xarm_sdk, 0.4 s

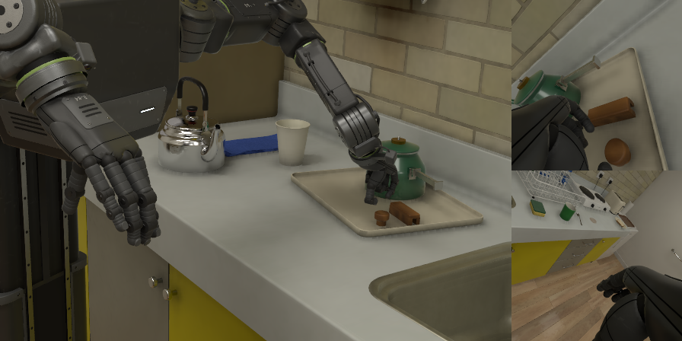R 446 -387 337, 0 0 -100, 100 0 0, 81, tips 13 -10 103, 18 89 104, 3 90 105, -11 90 102, -24 88 86. L 325 540 50, 0 0 -100, -12 -99 0, 25, tips 13 -13 91, 13 -65 92, 6 -36 62, -9 -34 55, -19 -34 49. Base. Camera 946 -929 626, -50 80 -31, 84 54 4
right.set_servo_cartesian([446.1, -387.2, 336.6, -179.9, -0.1, 89.9])
right.set_gripper_position(850)
right.move_thumb(12.5, -10.4, 103.3)
right.move_index(17.7, 89.0, 104.3)
right.move_middle(3.3, 89.6, 105.3)
right.move_ring(-10.5, 89.9, 102.2)
right.move_little(-23.7, 87.8, 85.8)
left.set_servo_cartesian([324.7, 539.9, 50.0, 179.9, 0.1, -6.8])
left.set_gripper_position(260)
left.move_thumb(13.2, -13.4, 90.5)
left.move_index(13.2, -65.0, 91.8)
left.move_middle(5.6, -36.3, 61.8)
left.move_ring(-8.7, -33.9, 55.1)
left.move_little(-18.5, -33.9, 48.8)
base.move(0.0, 0.0, 0.0)

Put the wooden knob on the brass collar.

right.set_servo_cartesian([446.7, -386.8, 336.6, -179.9, -0.1, 89.9])
left.set_servo_cartesian([328.3, 539.4, 16.0, 179.8, 0.1, -6.9])
left.set_gripper_position(149)
left.move_thumb(14.2, -22.5, 90.5)
left.move_index(14.2, -59.7, 91.8)
left.move_middle(5.6, -36.3, 61.7)
left.move_ring(-8.7, -34.0, 55.0)
left.move_little(-17.9, -33.4, 49.4)
base.move(0.1, 0.0, 0.0)
